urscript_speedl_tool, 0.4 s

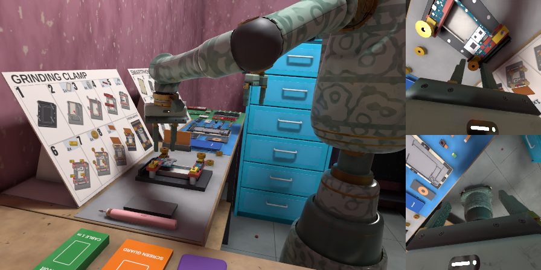R 236 160 1166, 0 100 0, 70 0 71, 110. L -93 241 716, 0 100 0, -97 0 -26, 35. Base. Camera 310, 2 27 96, 100 -7 0

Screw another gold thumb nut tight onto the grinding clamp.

speedl(in_tool([0.000, 0.000, 0.000, 0.00, 0.00, 0.00]), a=5) # right
rq_move(0) # right
speedl(in_tool([0.000, 0.001, 0.000, 0.01, 0.01, -1.62]), a=5) # left
rq_move(173) # left
set_base([0.000, 0.000, 0.000])
